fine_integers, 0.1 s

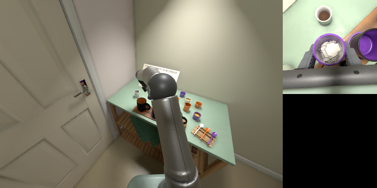R 652 36 160, 16 -43 -89, -94 -34 -1, 51. Camera 18 147 668, 78 -2 -63, -3 -100 0
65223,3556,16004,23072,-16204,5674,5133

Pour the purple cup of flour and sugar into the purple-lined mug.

60222,3765,17322,23516,-17426,3805,4127
